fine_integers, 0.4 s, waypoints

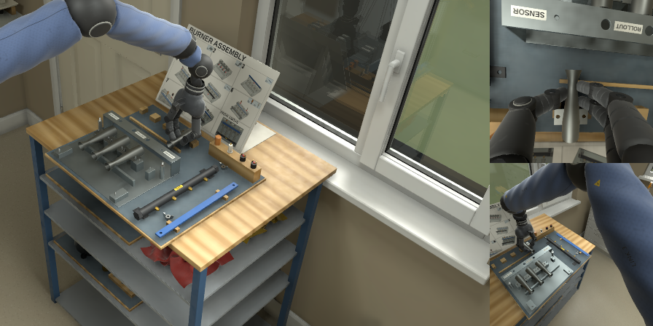R 504 -965 955, -7 19 -98, 72 69 8, 14, tips 0 -17 176, 15 17 178, -15 22 178. Base. Camera -1074 -880 2131, 77 -15 -62, -10 -99 12
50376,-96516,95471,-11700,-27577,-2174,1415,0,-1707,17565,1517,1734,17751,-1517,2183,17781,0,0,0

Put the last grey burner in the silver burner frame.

47099,-94037,100717,-11825,-27484,-2173,38,0,885,16263,1517,-459,16852,-1517,-8,16969,0,-93,-8
